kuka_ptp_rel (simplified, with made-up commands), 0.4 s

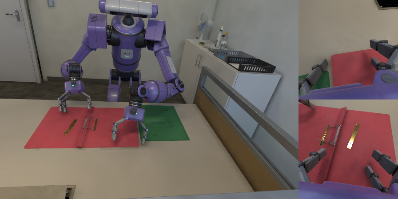R joints 11 37 11 139 -148 75 26, 471 -276 33, 64 12 -76, 1 -99 -15, 128. L joints 69 34 -36 96 -155 76 58, 709 10 20, 58 -17 -80, 0 -98 20, 128. Torso joints 362. Camera 1353 -28 609, -86 15 -48, 12 99 10

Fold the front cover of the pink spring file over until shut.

R: GRIP(127.9)
L: PTP_REL {A1 0.03, A2 -0.36, A3 -0.38, A4 0.04, A5 -0.53, A6 -0.40, A7 -0.01}
